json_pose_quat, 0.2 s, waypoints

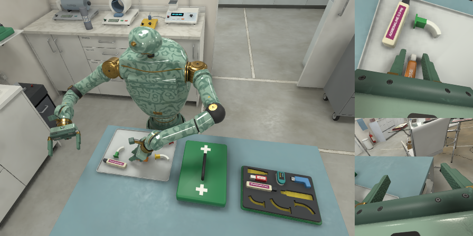R 617 -312 162, 88 41 -23, 42 -91 0, 110. L 520 -43 30, -1 -68 -73, -100 1 0, 34. Base. Camera 1087 321 931, -68 -14 -72, -16 99 -4
{"right": {"position": [0.617, -0.312, 0.162], "rotation": [0.135, -0.765, -0.169, -0.607], "gripper": 0.110}, "left": {"position": [0.520, -0.043, 0.030], "rotation": [0.260, 0.655, -0.661, 0.257], "gripper": 0.034}, "base": [0.000, 0.000, 0.000]}

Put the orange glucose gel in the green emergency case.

{"left": {"position": [0.521, -0.043, 0.030], "gripper": 0.000}}
